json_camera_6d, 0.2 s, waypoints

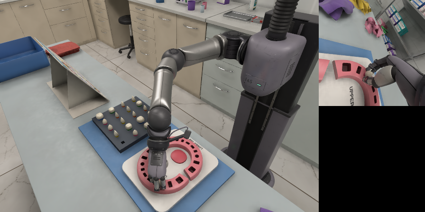R 7 235 638, 5 77 64, -15 64 -76, 14, tips 13 25 105, 21 51 106, 5 52 105, -9 36 47. Base. Camera 645, -5 -77 -64
{"arm": {"position": [0.007, 0.235, 0.638], "rotation": [0.988, 0.059, -0.144, -0.148, 0.635, -0.758], "gripper": 0.014, "thumb": [0.013, 0.025, 0.105], "index": [0.021, 0.051, 0.106], "middle": [0.005, 0.052, 0.105], "ring": [-0.009, 0.036, 0.047]}, "base": [0.000, 0.000, 0.000]}

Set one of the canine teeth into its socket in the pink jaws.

{"arm": {"position": [0.005, 0.223, 0.630], "rotation": [0.987, 0.062, -0.148, -0.153, 0.635, -0.757], "gripper": 0.020, "thumb": [0.013, 0.021, 0.105], "index": [0.021, 0.054, 0.106], "middle": [0.005, 0.055, 0.105], "ring": [-0.008, 0.035, 0.048]}, "base": [0.000, 0.000, 0.000]}
